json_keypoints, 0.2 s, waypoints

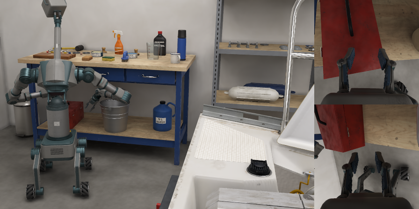R 500 -197 220, 36 50 -79, -21 -78 -59, 40. L 579 37 239, 62 -35 -70, -42 -90 8, 56. Base. Camera -2730 -428 1209, 95 -11 -29, -12 -99 1
{"right": {"points": [457.2, -257.2, 314.7, 506.6, -173.9, 237.6, 493.8, -220.9, 202.2]}, "left": {"points": [504.9, 79.0, 323.1, 563.0, 2.7, 241.7, 595.0, 71.1, 235.6]}, "base": [0.0, 0.0, 0.000]}

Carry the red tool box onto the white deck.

{"right": {"points": [456.2, -256.9, 315.6, 505.7, -173.8, 238.5, 493.0, -220.7, 203.1]}, "left": {"points": [502.9, 77.9, 324.6, 561.8, 2.5, 242.8, 593.2, 71.2, 237.2]}, "base": [41.1, -1.8, -0.014]}
